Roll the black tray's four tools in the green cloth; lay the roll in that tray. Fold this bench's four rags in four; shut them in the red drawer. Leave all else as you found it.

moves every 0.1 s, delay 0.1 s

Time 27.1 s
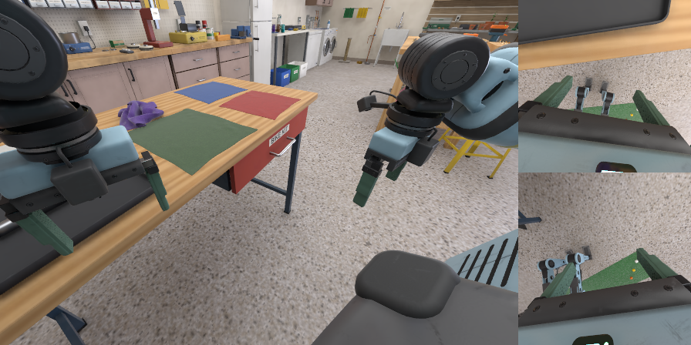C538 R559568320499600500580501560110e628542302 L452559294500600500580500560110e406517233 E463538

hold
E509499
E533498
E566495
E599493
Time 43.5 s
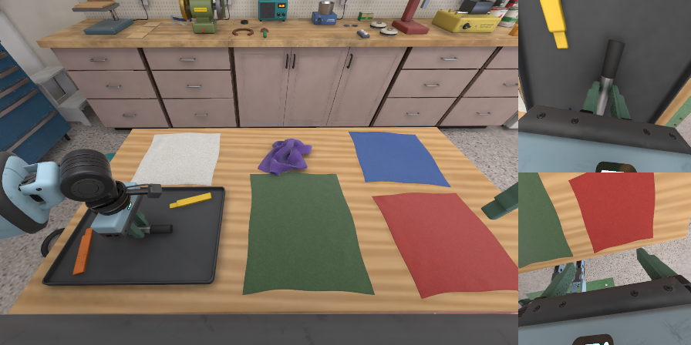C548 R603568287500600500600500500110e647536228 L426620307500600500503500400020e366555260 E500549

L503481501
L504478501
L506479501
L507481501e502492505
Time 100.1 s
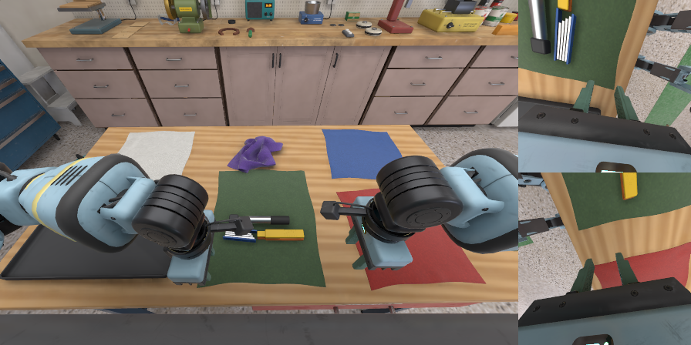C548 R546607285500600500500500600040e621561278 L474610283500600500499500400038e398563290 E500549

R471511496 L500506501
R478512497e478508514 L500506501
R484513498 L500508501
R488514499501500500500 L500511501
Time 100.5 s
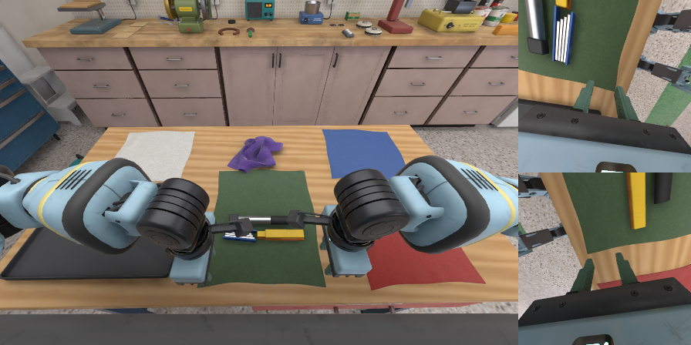C548 R534613283500600500501500600040e611566285 L474614283500600500499500400038e397565290 E500549

R491515499 L500513500
R493515499 L499513501500499500500
R495514499500499500500 L499511501
R497510499 L500509500
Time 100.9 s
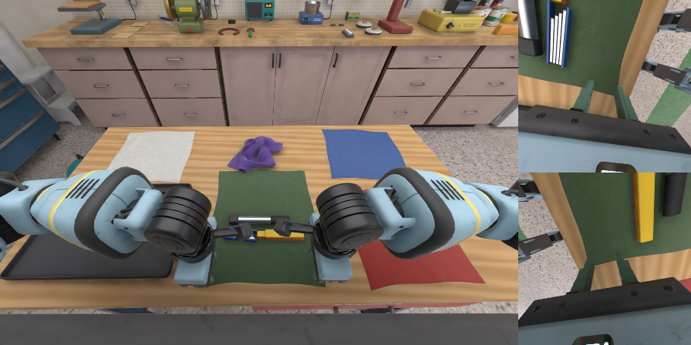C548 R531619283500600500500500600040e608570286 L474619284500600500500500400038e397568289 E500549

R498505499 L500505500
hold
R500500500
L500500500
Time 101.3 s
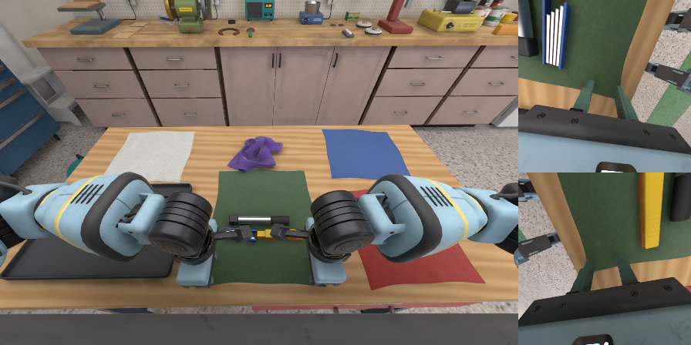C548 R530621282500600500500500600040e607571286 L474621284500600500500500400038e397569288 E500549

hold
R500501500 L500501500
R500502499 L500502500
R500503498 L501503500
R500503498 L501504499
R500503498 L500503499
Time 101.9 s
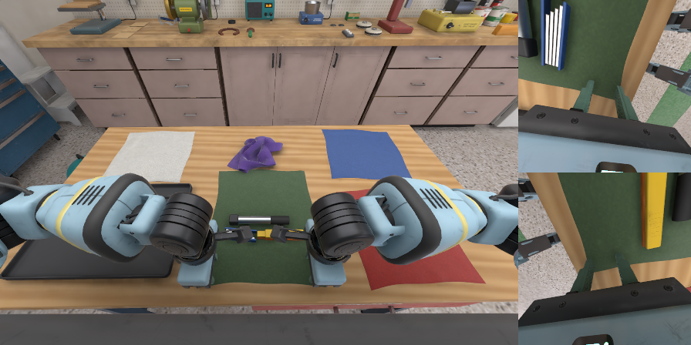C548 R530622282500600500500500600040e607571285 L474622284500600500500500400038e397569288 E500549

R500503498 L500502500
hold
hold
hold
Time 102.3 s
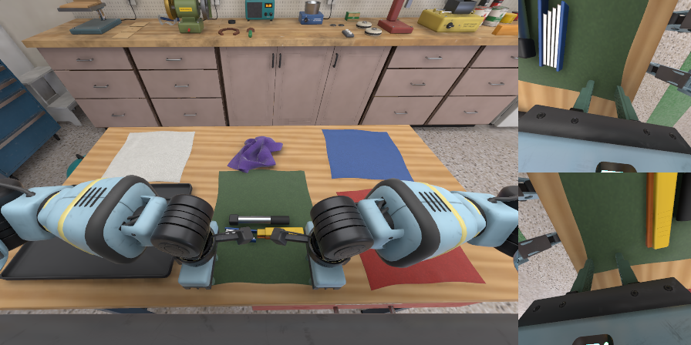C548 R530623281500600500500500600040e607572285 L474622284500600500500500400038e397570288 E500549

L500501500
R500501500 L500502500
R500503500 L500503500
R500503500 L500503500
R500503500
